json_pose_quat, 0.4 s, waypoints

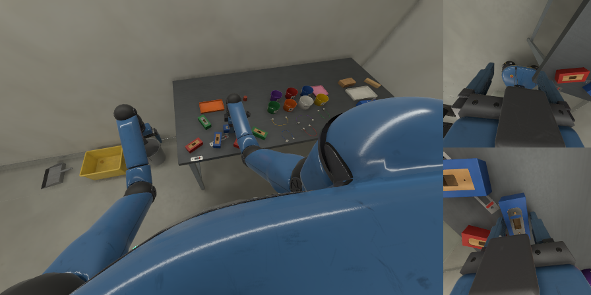R 591 -310 28, 0 0 -100, 94 -33 0, 55. L 604 159 124, 0 0 -100, 0 -100 0, 94. Camera 91 -27 788, 45 -19 -87, -40 -92 0
{"right": {"position": [0.591, -0.310, 0.028], "rotation": [0.001, -0.817, -0.577, 0.001], "gripper": 0.055}, "left": {"position": [0.604, 0.159, 0.124], "rotation": [0.000, -1.000, 0.000, 0.000], "gripper": 0.094}}

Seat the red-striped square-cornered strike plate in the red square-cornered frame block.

{"right": {"position": [0.591, -0.310, 0.027], "rotation": [-0.002, -0.821, -0.571, -0.001], "gripper": 0.041}, "left": {"position": [0.604, 0.160, 0.124]}}
